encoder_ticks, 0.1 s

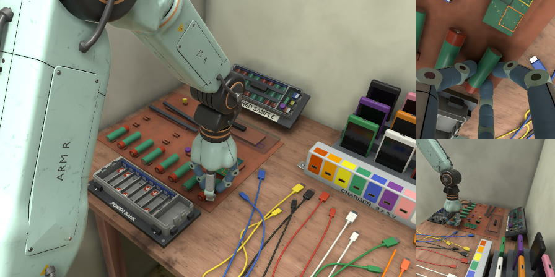R joints 39 16 117 11 39 90, 313 -265 17, 1 0 -100, -73 -68 0, 20, tips 0 -21 147, 14 9 146, -13 9 146. Torso joints 150. Camera -254 -161 608, 78 -12 -62, -13 -99 4
2490,2231,3375,2178,2486,3070,20,0,-21,147,14,9,146,-13,9,146,150

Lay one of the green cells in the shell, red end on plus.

2491,2229,3374,2178,2489,3071,4,0,-11,143,6,3,142,-6,4,142,150
